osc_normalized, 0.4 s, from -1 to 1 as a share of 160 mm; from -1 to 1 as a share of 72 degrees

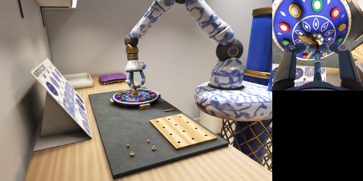R 452 -217 906, 3 22 -97, -1 98 22, 8, tips 0 -12 132, 11 6 133, -10 6 133. Base. Camera 741 656 1176, -30 -91 -29, -94 33 -4

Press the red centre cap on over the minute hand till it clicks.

[-0.003, -0.001, -0.011, 0.000, 0.000, 0.000, 1.00, 0.000, 0.000, 0.000, 0.000, 0.000, 0.000, 0.000, 0.000, 0.000, 0.000, 0.000, 0.000]
